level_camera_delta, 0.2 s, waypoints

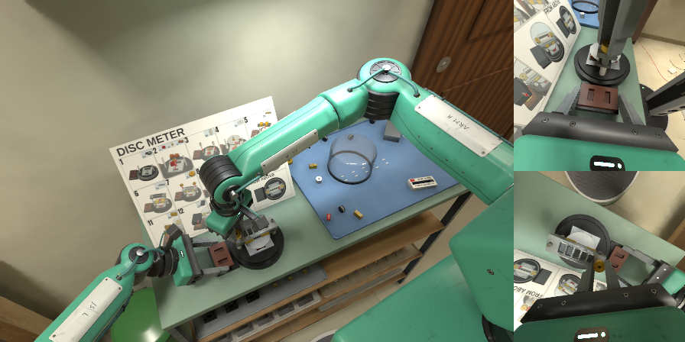R -97 663 366, 0 100 0, -52 0 -86, 20. L -150 734 341, 75 57 33, 40 0 -91, 72. Base. Camera 763, -5 76 64, 100 7 0

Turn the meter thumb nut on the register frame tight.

R499500498500553500480 L500500501500499500490 B500500500
